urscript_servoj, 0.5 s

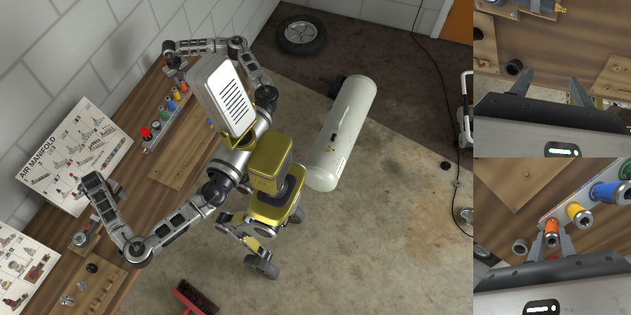R joints 93 44 -87 76 -89 96 56, 530 -282 900, -1 0 -100, 40 92 0, 27. L joints 122 73 -110 104 102 -99 30, 399 375 958, 0 0 -100, 0 -100 0, 70. Torso joints 313. Base. Camera -395 591 2234, 32 -40 -86, -88 -46 -12
servoj([1.6288, 0.7707, -1.5227, 1.3246, -1.5511, 1.6726, 0.9702]) # right
rq_move(191) # right
servoj([2.1359, 1.2686, -1.9158, 1.8091, 1.7741, -1.7230, 0.5268]) # left
rq_move(94) # left
set_torso([0.313])
set_base([0.000, 0.000, 0.0000])

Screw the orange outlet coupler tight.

servoj([1.6399, 0.7751, -1.5448, 1.3263, -1.5352, 1.6563, 2.1418]) # right
rq_move(254) # right
servoj([2.1339, 1.2697, -1.9169, 1.8101, 1.7727, -1.7204, 0.5265]) # left
set_torso([0.314])
